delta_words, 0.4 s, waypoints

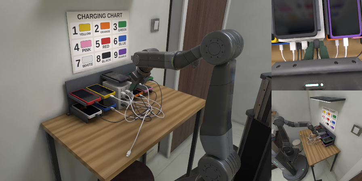R -7 426 981, -37 87 34, 67 0 74, 15. Camera 1384, 1 41 91, 100 -2 0

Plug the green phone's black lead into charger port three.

R right 1 up 1 near 2 tipaway 0 open 11
